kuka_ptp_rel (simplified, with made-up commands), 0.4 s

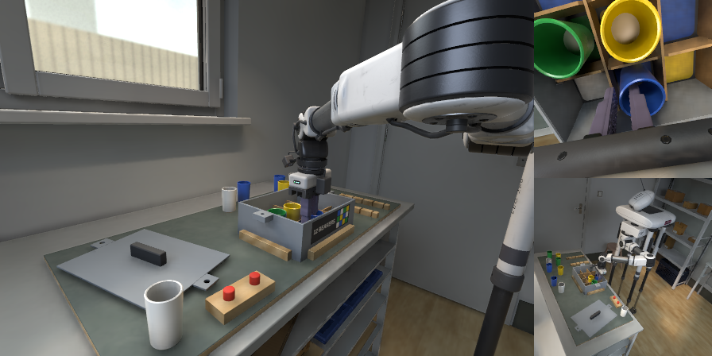R joints -73 98 97 135 87 78 -44, 575 31 77, -2 -4 -100, -28 -96 4, 16. Torso joints 659. Base. Camera 423 621 315, 40 -89 -22, -91 -42 4

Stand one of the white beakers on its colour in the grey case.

PTP_REL {A1 -0.41, A2 1.18, A3 -2.43, A4 0.13, A5 -2.52, A6 0.90, A7 0.33}
